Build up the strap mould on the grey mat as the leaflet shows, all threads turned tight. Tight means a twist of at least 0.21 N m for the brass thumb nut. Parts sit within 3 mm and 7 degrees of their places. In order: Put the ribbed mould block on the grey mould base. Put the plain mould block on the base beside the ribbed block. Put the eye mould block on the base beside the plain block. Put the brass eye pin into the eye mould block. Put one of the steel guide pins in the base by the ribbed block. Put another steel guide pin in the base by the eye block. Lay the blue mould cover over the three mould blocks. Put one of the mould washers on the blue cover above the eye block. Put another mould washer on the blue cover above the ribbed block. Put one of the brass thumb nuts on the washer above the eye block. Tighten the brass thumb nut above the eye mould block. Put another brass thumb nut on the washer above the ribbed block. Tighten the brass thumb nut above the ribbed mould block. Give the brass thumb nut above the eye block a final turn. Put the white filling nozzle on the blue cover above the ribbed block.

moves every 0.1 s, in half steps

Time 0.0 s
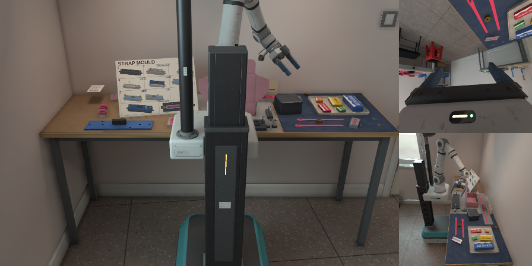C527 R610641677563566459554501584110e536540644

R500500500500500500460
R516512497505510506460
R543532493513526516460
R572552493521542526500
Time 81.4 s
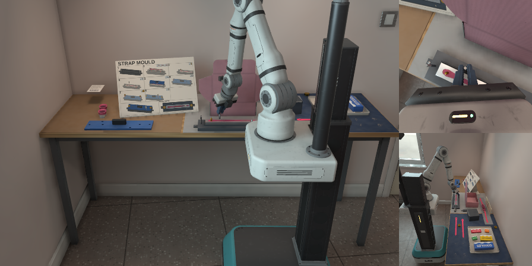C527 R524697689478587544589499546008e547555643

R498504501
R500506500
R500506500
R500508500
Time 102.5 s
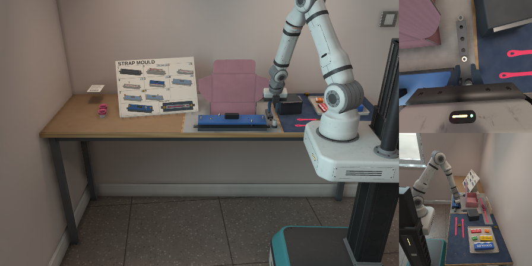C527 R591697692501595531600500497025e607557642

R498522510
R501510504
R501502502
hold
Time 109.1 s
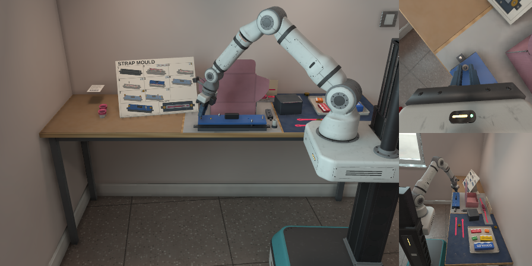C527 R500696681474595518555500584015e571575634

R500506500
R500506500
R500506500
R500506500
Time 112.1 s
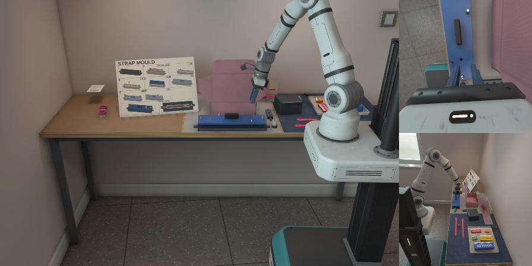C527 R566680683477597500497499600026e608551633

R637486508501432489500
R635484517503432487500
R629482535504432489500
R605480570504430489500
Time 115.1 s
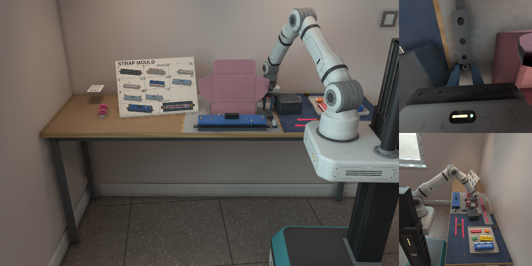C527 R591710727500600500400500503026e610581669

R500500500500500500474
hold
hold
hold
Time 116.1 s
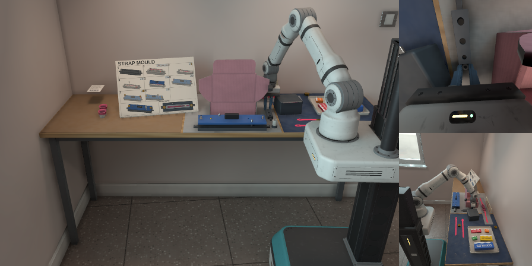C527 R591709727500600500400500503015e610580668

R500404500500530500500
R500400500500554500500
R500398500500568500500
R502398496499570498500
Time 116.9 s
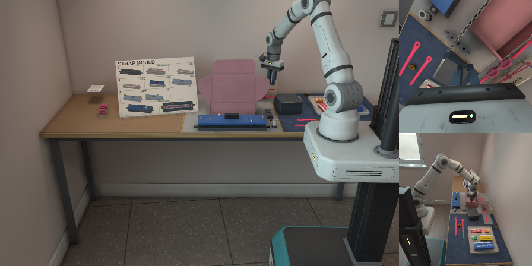C527 R594671722500600501432499573015e617559649

R527492409497570500500
R513510405499570498500
R493522403499570498500
R479528404500570500500
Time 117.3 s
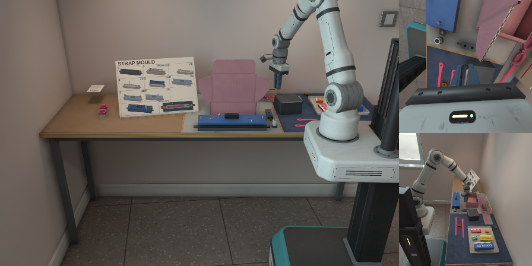C527 R597671705500600501468499595015e619551638

R467532408498570501500
R457534414498570501500
R446534423497570500500
R437536435499570498500
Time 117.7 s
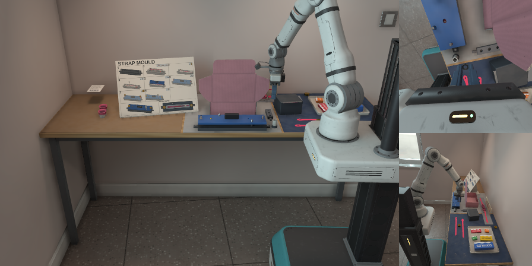C527 R588679686500600500522500598015e615549632

R436548449500566500500
R443556464500560500500
R464556480498538501500
R485548494
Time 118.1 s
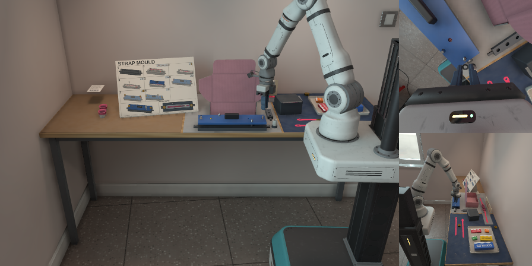C527 R577689678500600500557500582015e606553635

R499532498
R502516499501500502500
R500504500
hold
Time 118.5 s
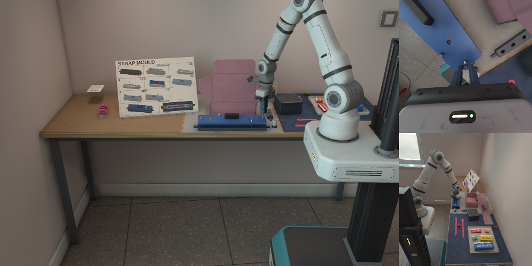C527 R577693678499600500558500581015e604555637

hold
hold
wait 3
R500502500
R500506500
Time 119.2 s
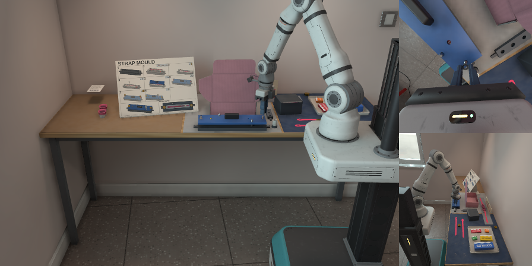C527 R577694678499600500558500582015e604555638

R501510502
R501512502502500499500
R501512502
R500512500
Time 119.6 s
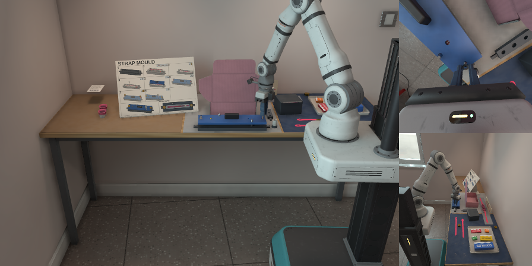C527 R577696678500600501558499582015e603557639

R500510500
R502508499
R502506499
R500506500
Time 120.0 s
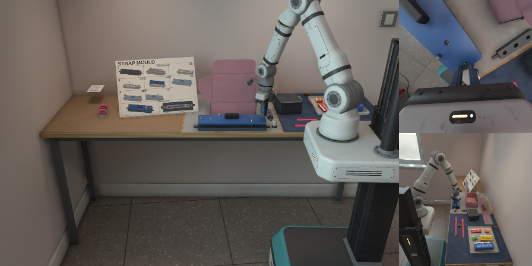C527 R577698678500600501558499582015e602557640

R500508500
R500508500
R500508500
R500508500
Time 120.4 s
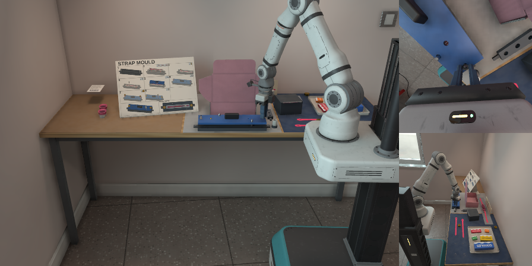C527 R577699678500600501558499582015e601558641

R500508500
R500508500
R500508500
hold
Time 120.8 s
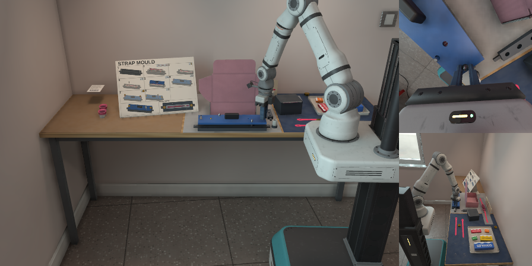C527 R577701678500600501558499582015e601559642

hold
R500500500500500500510
R500500500500500500508
hold
hold
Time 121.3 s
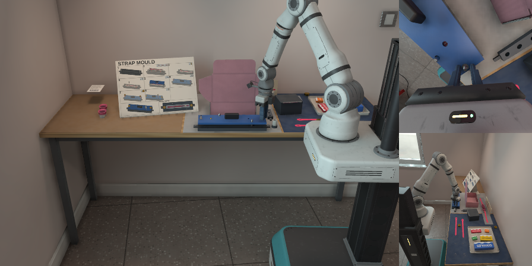C527 R577701678500600501558499582023e601560642

hold
hold
R504470499500502500500
R514442502501506502500
R551438503507520505500
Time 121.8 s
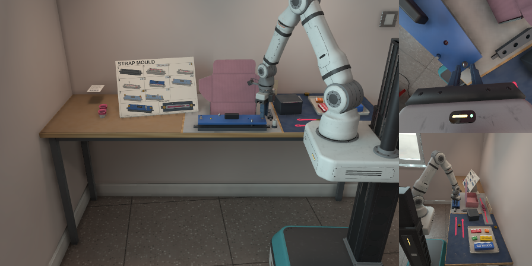C527 R578696678500600501559499581023e604556639

R591462504512536508523
R617486508515548509500
R624500510515552509500
R625506512513554507500
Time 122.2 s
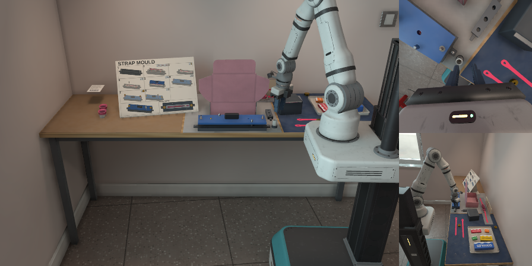C527 R598691679495599511580497560034e617550634

R627508514512556506500
R627506514512556506500
R622506512512556506500
R606502510511548504500
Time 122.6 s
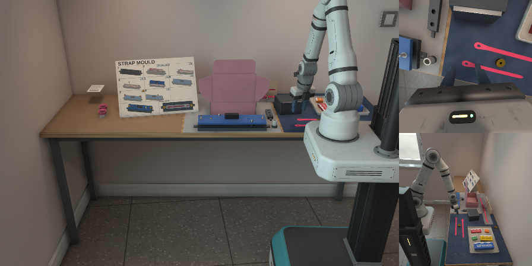C527 R623692681497598521597498525046e630548635

R587500507508538504500
R575498507507532502500
R575506504507532502500
R579518506507532502500
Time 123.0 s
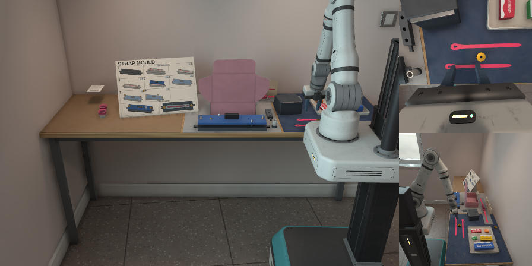C527 R637692682500597526600499503046e637548635

R570532508506528501500
R544540510503518500500
R518538509
R504524505
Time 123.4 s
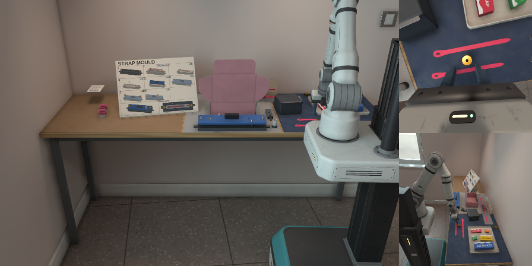C527 R648699684504596528599500487046e643553644

R501512502
hold
hold
hold
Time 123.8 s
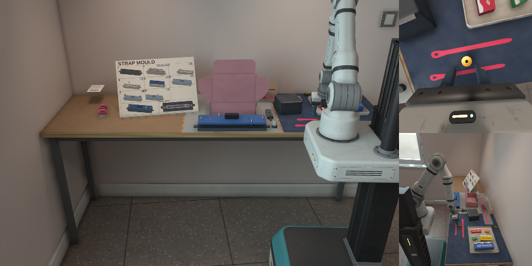C527 R648701684504596528599500487046e643554645

hold
R502520506503500500500
R506538513
R507544515
R506534513
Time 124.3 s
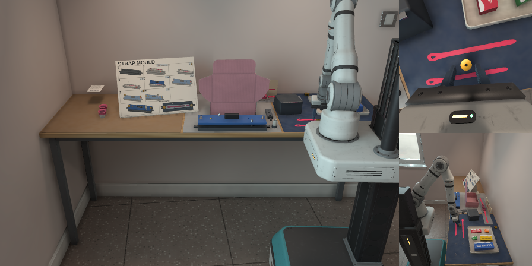C527 R649707686504595529599500487046e645559652

R502524506
R501516504
R500508503
R500504503
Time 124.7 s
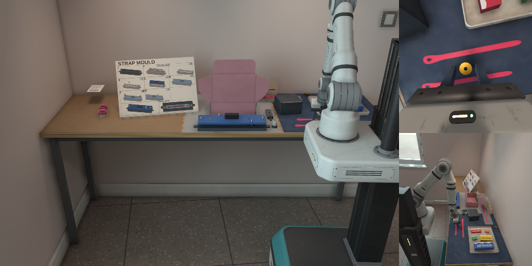C527 R649710687504595529599500487046e645562656

hold
R500500500
hold
hold
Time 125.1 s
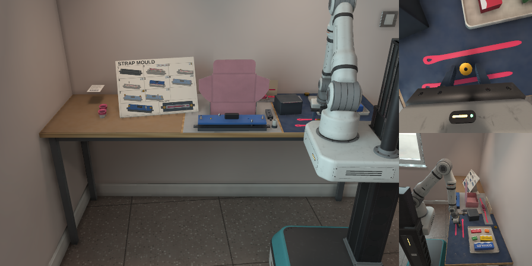C527 R649711687504595530599500487046e645563656

hold
R500500500500500500472
hold
hold
hold
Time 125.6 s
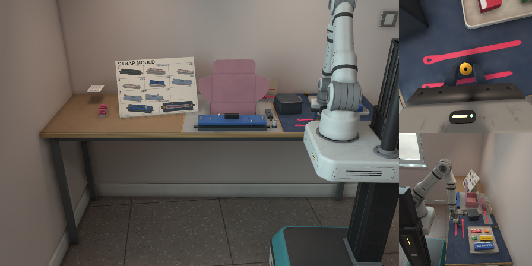C527 R649711687504595530599500487032e645563656

hold
hold
hold
hold
R494466499497498500500
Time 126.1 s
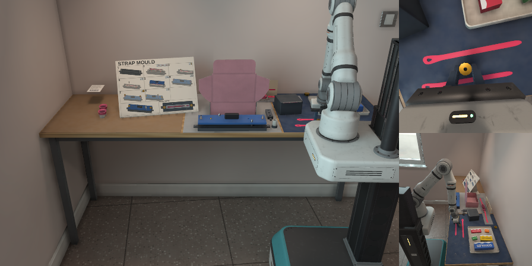C527 R649711687504596529599500487029e645563656

R485438497492496499500
R472438497492492499500
R461466496493490501500
R458484498493488501500
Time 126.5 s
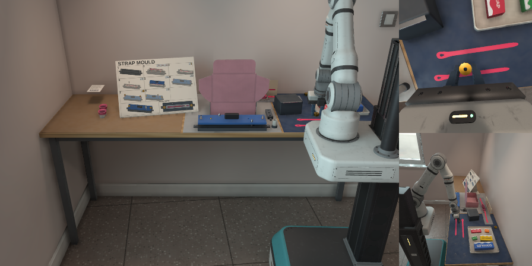C527 R645701686503597525600499492029e641555646

R453484496493488501500
R455482495493488501500
R445484496493484501500
R414484495494476499500
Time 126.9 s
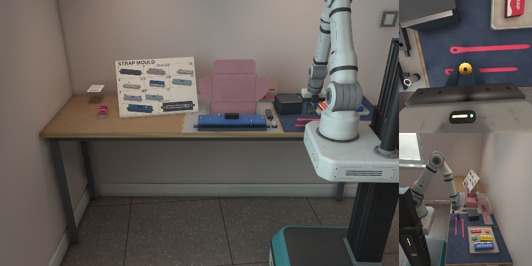C527 R634698686499598520600500503029e636553643

R380484491494466499500
R362484491497462500500
R359486491498462501500
R360484492501464502500
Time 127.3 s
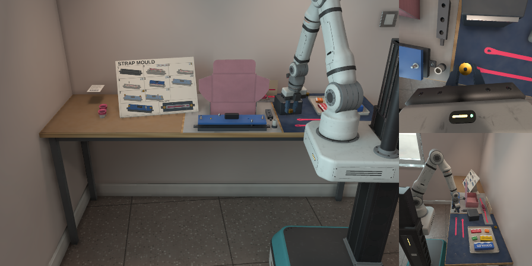C527 R607695684495598517596500528029e623551640

R358484493501466502500
R360484495501466502500
R360484495503468503500
R360484495505470503500
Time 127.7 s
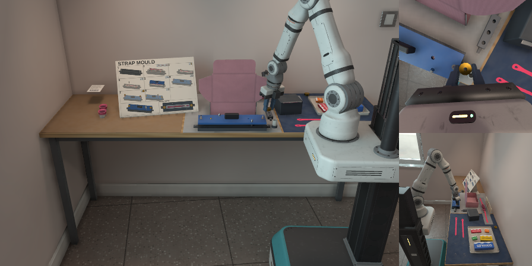C527 R580691684491598518587499548029e610552636

R361482494505472503500
R361484494504474505500
R361484496504476505500
R360484495504478505500
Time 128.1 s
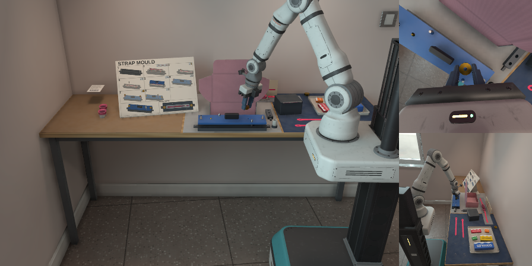C527 R552688683486597519578499563029e598555632

R360484495504480505500
R361484494502482506500
R364484494502482506500
R364486494504484505500
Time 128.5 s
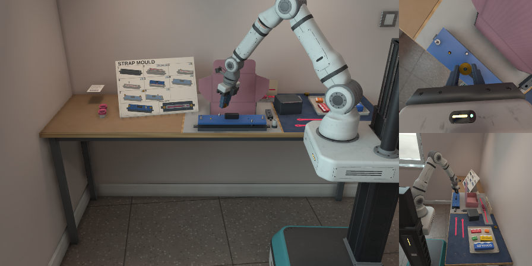C527 R528685682482597518570500571029e587560631

R368490493504486505500
R380496494502488506500
R401504495501490504500
R436520497
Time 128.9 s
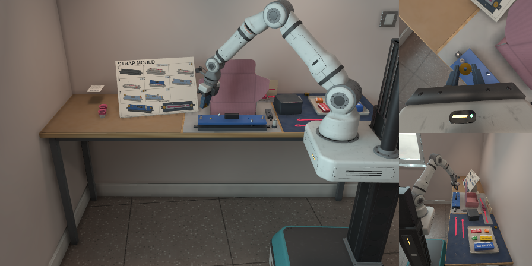C527 R502685681478596518563500577029e576568630

R468528498501496502500
R490524500
R498510501
hold
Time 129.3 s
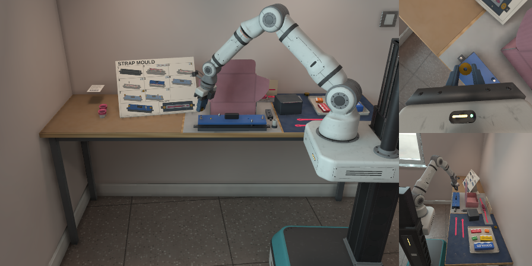C527 R500689681477596519562500578029e572572631

hold
R500500500
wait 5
R500504500
R500506500
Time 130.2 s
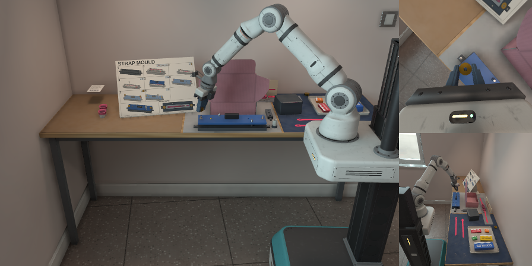C527 R500690681477596519562500578029e572572632

R500510500
R500508500
R503508500
R503508500
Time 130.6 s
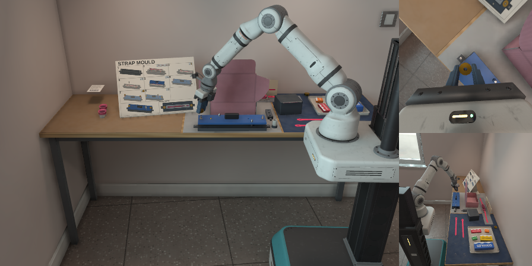C527 R500691681477596519562500578029e571573632

R500508500498500501500
R500508500
R500508500
R502510499
